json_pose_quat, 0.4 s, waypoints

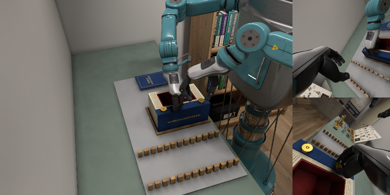R 479 52 128, 0 1 -100, 21 98 1, 15, tips 10 32 123, 25 62 124, 6 62 124. L 484 228 311, 0 0 -100, -90 43 0, 35, tips 16 -22 124, 24 -72 126, 7 -72 125. Base. Camera 756 698 748, -18 -75 -64, -96 28 -5
{"right": {"position": [0.479, 0.052, 0.128], "rotation": [0.002, -0.103, -0.995, -0.003], "gripper": 0.015, "thumb": [0.010, 0.032, 0.123], "index": [0.025, 0.062, 0.124], "middle": [0.006, 0.062, 0.124]}, "left": {"position": [0.484, 0.228, 0.311], "rotation": [0.001, 0.534, -0.845, 0.001], "gripper": 0.035, "thumb": [0.016, -0.022, 0.124], "index": [0.024, -0.072, 0.126], "middle": [0.007, -0.072, 0.125]}, "base": [0.000, 0.000, 0.000]}

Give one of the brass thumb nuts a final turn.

{"right": {"position": [0.479, 0.053, 0.129], "rotation": [0.002, -0.211, -0.978, -0.003], "gripper": 0.000, "thumb": [0.023, 0.064, 0.109], "index": [0.021, 0.046, 0.119], "middle": [0.006, 0.048, 0.118]}, "left": {"position": [0.483, 0.228, 0.311], "thumb": [0.015, -0.021, 0.124]}}
